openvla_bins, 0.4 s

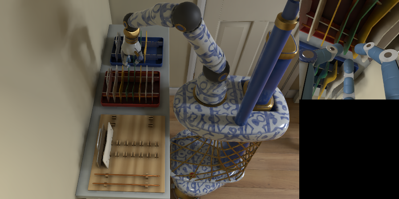R -93 -182 1367, -7 59 81, -100 -8 -3, 23, tips 0 -20 147, 17 9 147, -17 9 146. Base. Camera 1143, -2 -60 -80

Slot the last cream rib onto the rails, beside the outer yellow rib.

108 188 83 128 121 133 42 128 128 128 128 128 128 128 128 128 128 128 128
